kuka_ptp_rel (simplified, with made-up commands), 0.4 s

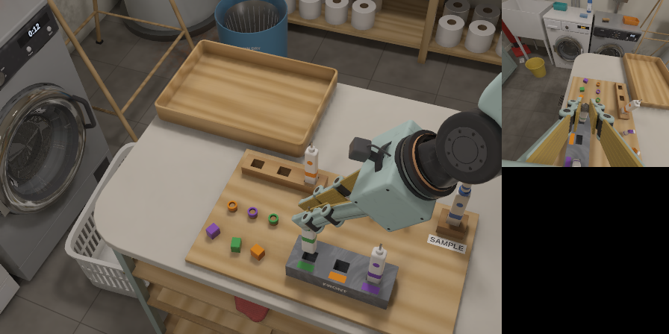R joints -23 29 125 56 -18 144, 799 234 1069, 63 -1 -78, 0 -100 1, 19. Torso joints 159. Camera 629 723 1839, 30 -55 -78, -91 -40 -8

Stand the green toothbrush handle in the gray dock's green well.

PTP_REL {A1 -0.11, A2 0.92, A3 0.24, A4 -2.78, A5 -0.71, A6 3.01}
GRIP(11.2)
